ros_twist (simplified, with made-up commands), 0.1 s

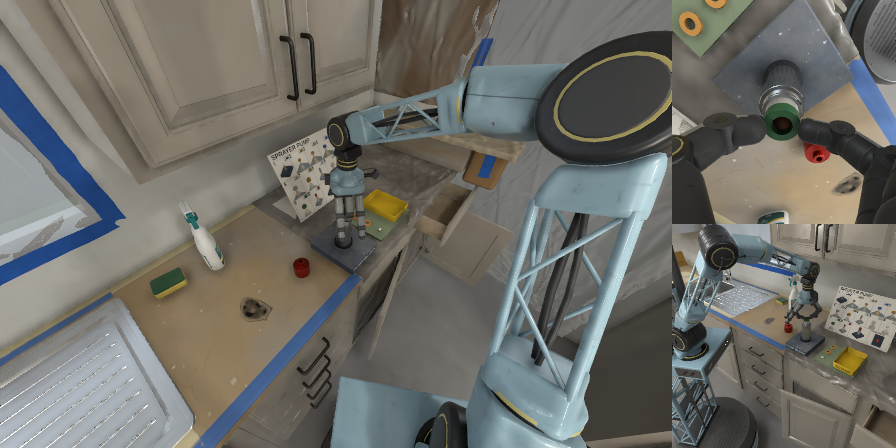R 626 287 1103, 0 0 -100, -95 -30 0, 26, tips 0 -28 158, 30 116 164, 0 22 160, -30 114 166. Base. Head 10 44. Camera 21 217 1640, 71 12 -70, 17 -99 0

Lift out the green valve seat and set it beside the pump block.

twist: {linear: {x: -0.011, y: 0.003, z: 0.073}, angular: {x: 0.00, y: 0.00, z: 0.00}}
gripper: {position: 0.011}
thumb: {thumb_x: 0.000, thumb_y: 0.010, thumb_z: -0.001}
index: {index_x: 0.000, index_y: -0.025, index_z: 0.014}
middle: {middle_x: 0.000, middle_y: 0.000, middle_z: 0.000}
ring: {ring_x: 0.000, ring_y: -0.017, ring_z: 0.007}
cmd_vel: {linear: {x: 0.000, y: 0.000}, angular: {z: 0.00}}
head: {pan: 0.00, tilt: 0.00}
